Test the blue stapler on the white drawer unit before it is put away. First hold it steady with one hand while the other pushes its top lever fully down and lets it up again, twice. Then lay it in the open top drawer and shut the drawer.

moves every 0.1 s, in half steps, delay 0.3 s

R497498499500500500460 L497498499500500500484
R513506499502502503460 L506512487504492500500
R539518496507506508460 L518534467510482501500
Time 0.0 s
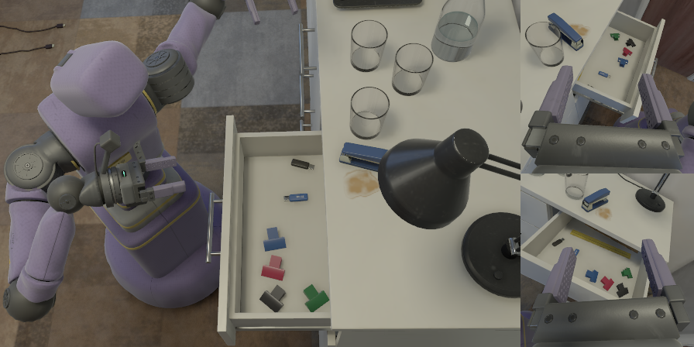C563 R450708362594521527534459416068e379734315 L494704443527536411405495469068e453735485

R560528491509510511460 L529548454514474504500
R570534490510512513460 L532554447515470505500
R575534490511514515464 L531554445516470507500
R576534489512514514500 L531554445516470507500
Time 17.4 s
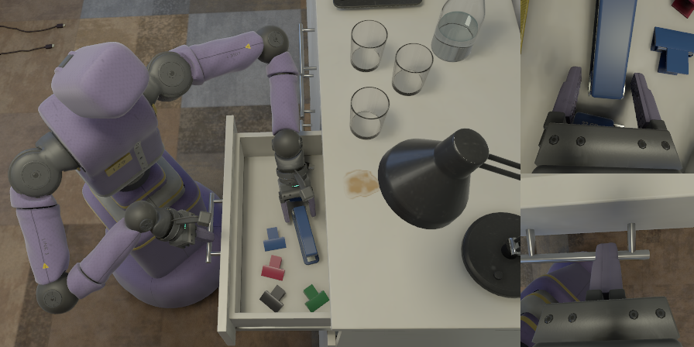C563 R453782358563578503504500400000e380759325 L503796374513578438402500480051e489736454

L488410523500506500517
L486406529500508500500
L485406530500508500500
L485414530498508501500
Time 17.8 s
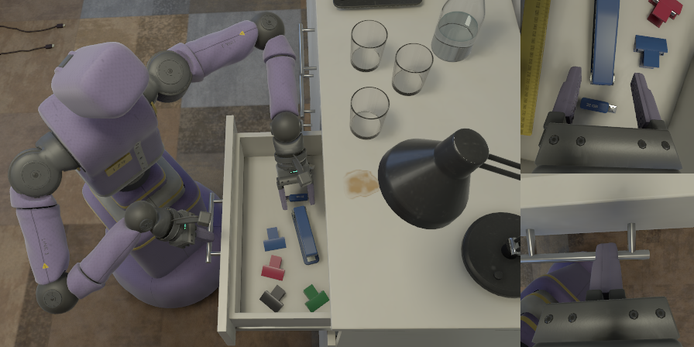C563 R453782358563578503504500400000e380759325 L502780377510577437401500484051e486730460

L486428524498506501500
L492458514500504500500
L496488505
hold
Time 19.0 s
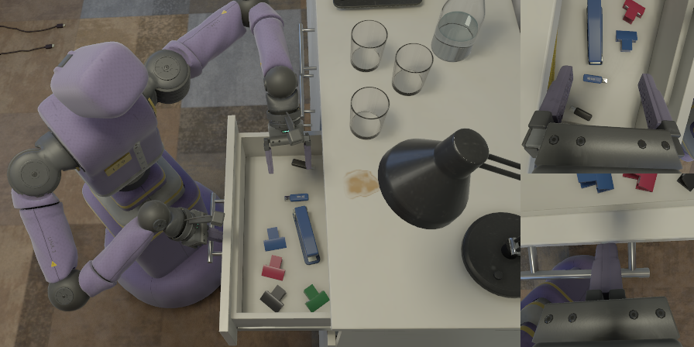C563 R462782358562578503504500400000e388759326 L498755385506577437400500491068e479723469

R591498499
R591498499
R589498498
R581498497 L498498501
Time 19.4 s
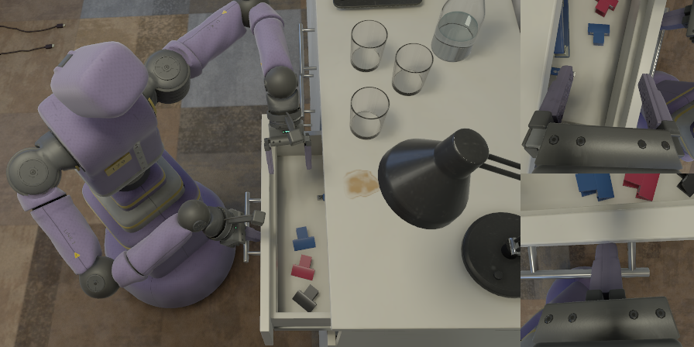C563 R482782358562578503504500400000e404757332 L498755385506577437400500491068e480723469

R570498497
R555496499
R541496500
R528496500
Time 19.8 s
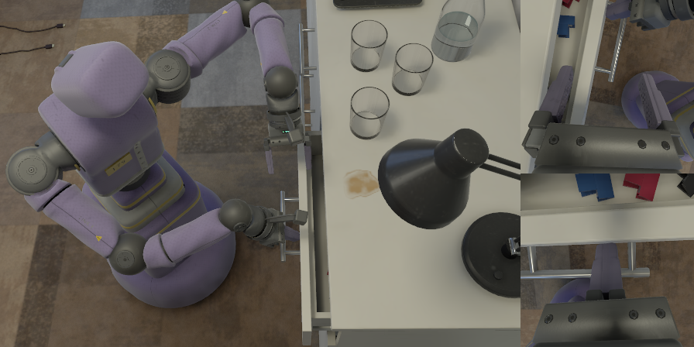C563 R502782357562578503504500400000e419751342 L498755385506577437400500491068e480723469

R516496500
R504496500
hold
hold
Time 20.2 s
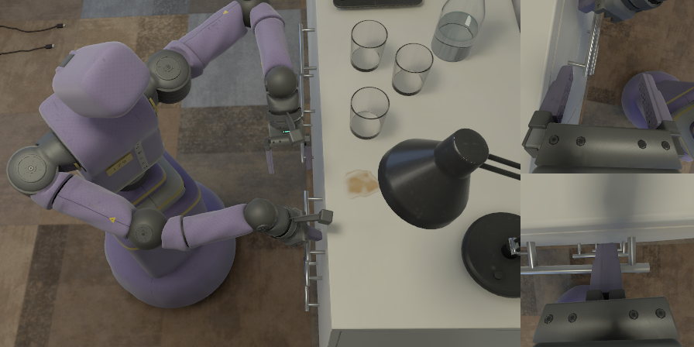C563 R513782357562578503504500400000e427745352 L498755385506577437400500491068e480723469

R472494500499502498540
R444488499499502498540
R427482500500500500540
R423474502500500500540
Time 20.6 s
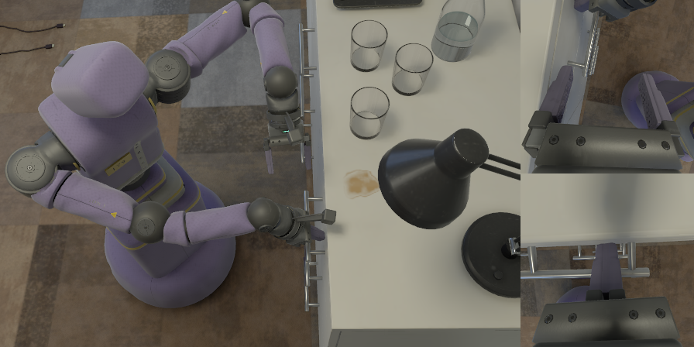C563 R514782357562578503504500400000e428743354 L498755385506577437400500491068e480723469

R433470504500500500539
R448472502
R470484501
hold
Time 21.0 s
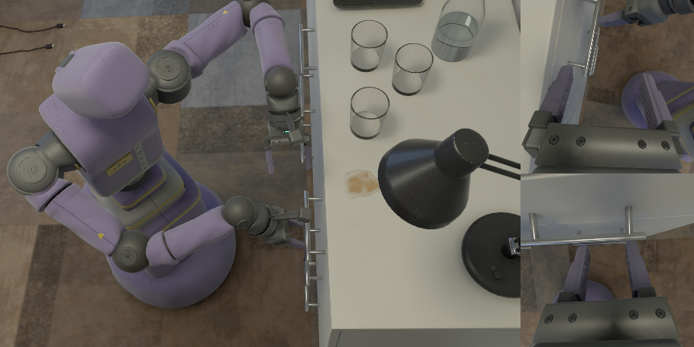C563 R501778357563578502503499400044e417749340 L498755385506577437400500491068e479723469

R494498501
hold
hold
hold
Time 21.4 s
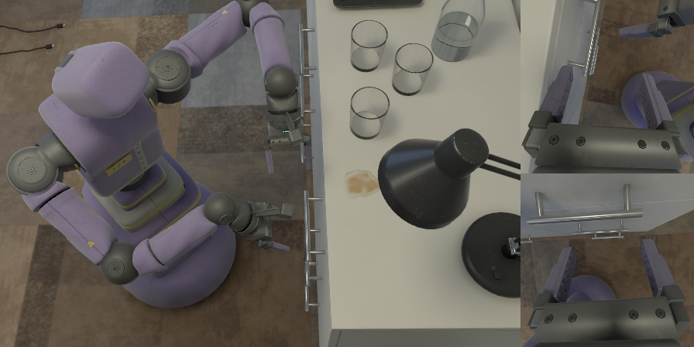C563 R494774357563578502503499400068e413750336 L498755385506577437400500491068e479723469

hold
hold
hold
hold
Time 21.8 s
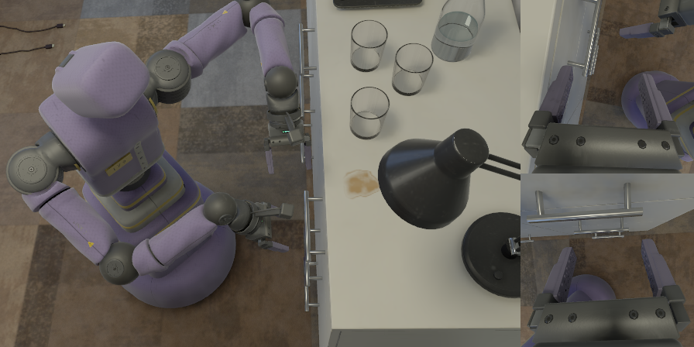C563 R494774357563578502504500400068e413750336 L498755385506577437400500491068e479723469

hold
hold
hold
hold
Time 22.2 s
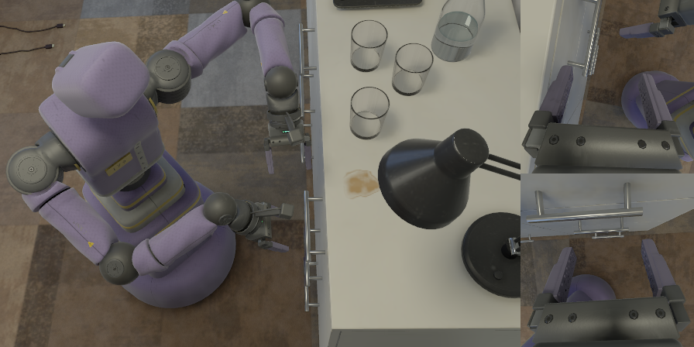C563 R494774357563578502504500400068e413750336 L498755385506577437400500491068e479723469

done
